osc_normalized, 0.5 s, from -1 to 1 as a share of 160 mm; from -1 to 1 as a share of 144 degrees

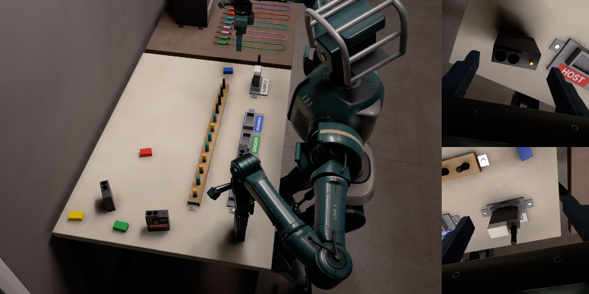R 379 -409 1055, -1 0 -100, 0 -100 0, 110. L 267 338 978, 1 0 -100, 27 -96 1, 84. Base. Camera 217 989 1995, 11 -65 -75, -98 -18 1

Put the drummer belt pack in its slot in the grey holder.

[0.000, 0.000, 0.000, 0.000, 0.000, 0.000, -1.00, 0.004, -0.009, -0.305, 0.000, 0.000, 0.000, -0.53, 0.000, 0.000, 0.000]
